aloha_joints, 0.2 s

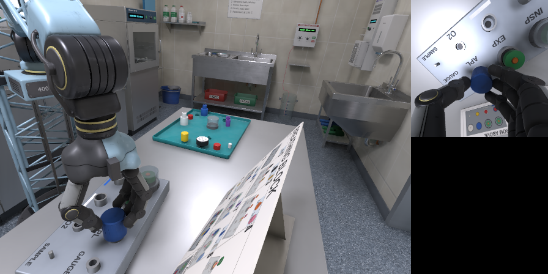R joints 27 53 24 76 -23 56 -79, 845 -191 101, 0 0 -100, 19 98 0, 41, tips 0 -29 175, 30 24 176, 0 35 178, -30 23 176. Torso joints 551. Base. Camera 1181 -348 439, -55 72 -43, 77 63 6
[0.479, 0.917, 0.413, 1.329, -0.395, 0.977, -1.370, 0.27, 0.000, -0.029, 0.175, 0.030, 0.024, 0.176, 0.000, 0.035, 0.178, -0.030, 0.023, 0.176, 0.551, 0.000, 0.000, 0.000]

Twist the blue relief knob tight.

[0.435, 0.905, 0.338, 1.331, -0.323, 0.961, -0.997, 0.17, 0.000, -0.016, 0.171, 0.030, 0.022, 0.176, 0.000, 0.023, 0.176, -0.030, 0.021, 0.176, 0.553, 0.000, 0.000, 0.000]
